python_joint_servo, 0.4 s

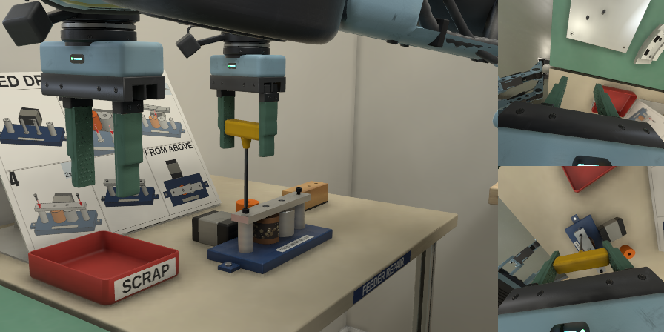R joints 128 -3 -96 74 105 -88 6, 481 89 172, 0 0 -100, 94 -34 0, 79. L joints 133 72 -98 111 -81 97 -55, 439 390 181, 1 0 -100, 100 -6 1, 50. Torso joints 433. Base. Camera 55 748 289, 53 -83 -19, -84 -54 0
right.servo_j([2.228, -0.058, -1.671, 1.284, 1.835, -1.529, 0.099])
right.gripper.move(0.079)
left.servo_j([2.316, 1.255, -1.713, 1.933, -1.417, 1.686, -0.953])
left.gripper.move(0.050)
torso.move(0.433)
base.move(0.000, 0.000, 0.000)

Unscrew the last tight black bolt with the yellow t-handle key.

right.servo_j([2.261, -0.064, -1.731, 1.282, 1.892, -1.481, 0.978])
right.gripper.move(0.069)
left.servo_j([2.308, 1.255, -1.719, 1.932, -1.421, 1.679, -0.954])
torso.move(0.435)
